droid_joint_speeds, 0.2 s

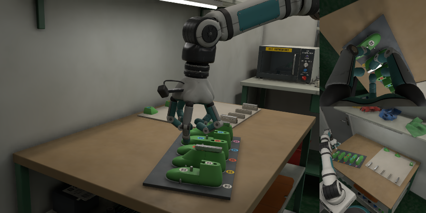R joints -56 65 44 -2 68 129, 491 613 127, 6 2 -100, 30 -95 0, 36, tips 0 -24 146, 0 0 118, 16 22 109, -16 22 108, -26 -9 108. Torso joints 743. Base. Camera 135 1314 385, 52 -82 -23, -84 -54 3

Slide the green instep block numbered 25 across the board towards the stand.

[0.21, -0.33, 0.46, -0.05, -0.21, 0.01, 0.78, 0.000, 0.007, -0.004, 0.003, 0.000, 0.005, 0.000, 0.000, 0.000, 0.000, 0.000, 0.000, 0.000, 0.000, 0.000, -0.001, 0.000, 0.000, 0.00]
